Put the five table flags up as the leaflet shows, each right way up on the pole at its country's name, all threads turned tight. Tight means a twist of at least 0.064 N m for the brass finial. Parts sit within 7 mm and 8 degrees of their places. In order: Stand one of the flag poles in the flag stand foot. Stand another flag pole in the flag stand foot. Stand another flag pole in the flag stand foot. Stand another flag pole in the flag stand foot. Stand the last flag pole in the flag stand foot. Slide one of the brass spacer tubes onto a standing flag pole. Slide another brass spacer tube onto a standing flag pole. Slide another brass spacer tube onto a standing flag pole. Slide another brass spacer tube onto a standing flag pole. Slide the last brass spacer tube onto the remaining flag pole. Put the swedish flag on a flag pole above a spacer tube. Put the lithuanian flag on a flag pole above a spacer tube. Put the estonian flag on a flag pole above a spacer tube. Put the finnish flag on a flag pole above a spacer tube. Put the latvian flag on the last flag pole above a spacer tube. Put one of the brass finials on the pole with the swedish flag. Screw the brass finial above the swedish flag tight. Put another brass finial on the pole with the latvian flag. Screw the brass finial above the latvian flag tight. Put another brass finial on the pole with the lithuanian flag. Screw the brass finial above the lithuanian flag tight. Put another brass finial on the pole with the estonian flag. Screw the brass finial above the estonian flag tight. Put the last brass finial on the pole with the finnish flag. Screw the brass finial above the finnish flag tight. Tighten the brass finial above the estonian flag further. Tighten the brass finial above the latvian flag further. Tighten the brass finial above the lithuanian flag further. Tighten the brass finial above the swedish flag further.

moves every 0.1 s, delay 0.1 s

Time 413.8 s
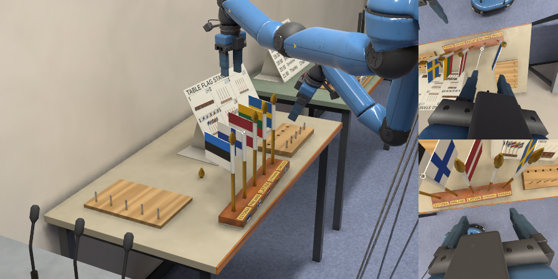C524 R578696755468590530542485590094e646687691 L521654733503600499426501433046e560608665

B526470488
B527468487
B529466486
B530464485
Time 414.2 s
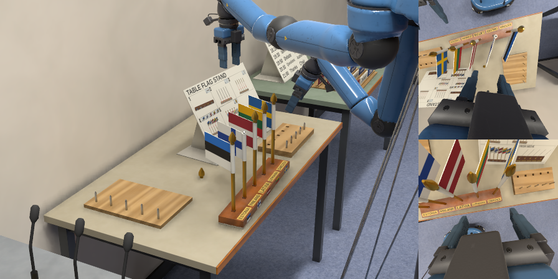C524 R579696775469590531545485588094e644687707 L521654756503600498423501436046e557608685

B531463485
B532461485
B534460485
B534460484
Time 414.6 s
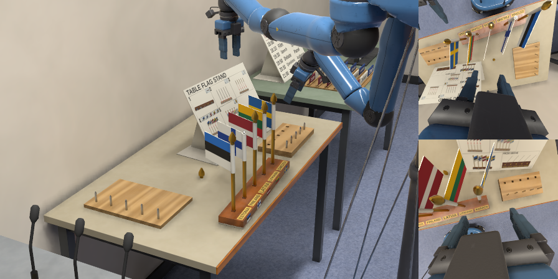C524 R581696800471590532549485586094e643687728 L522654783503600498420501440046e555608710

B534459484
B535459483
B535459483
B535459483
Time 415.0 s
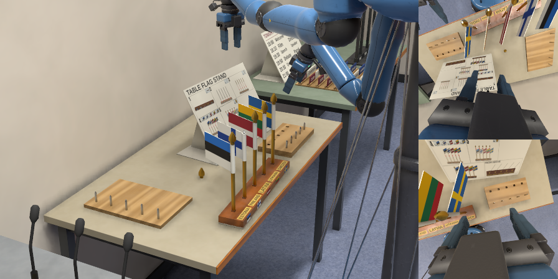C524 R584696826472590534553485583094e642687752 L524654812502600498417501444046e553608737

B535458484
B535459484
B534460484
B533461484
